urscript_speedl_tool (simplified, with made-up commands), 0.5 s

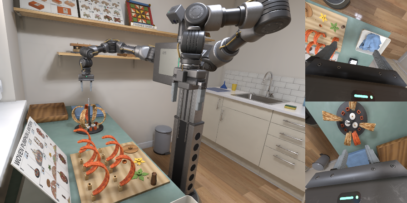R -502 295 1346, 0 100 0, -92 -1 -38, 53. L 130 155 606, 0 100 0, 59 0 -80, 110. Base. Camera 598, 2 25 97, 100 -7 0

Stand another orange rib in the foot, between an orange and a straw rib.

right: speedl(in_tool([0.280, 0.005, 0.036, -0.02, 0.01, 0.83]), a=5)
right: rq_move(132)
left: speedl(in_tool([0.000, 0.000, 0.000, 0.00, 0.00, 0.00]), a=5)
left: rq_move(0)
set_base([0.000, 0.000, 0.000])
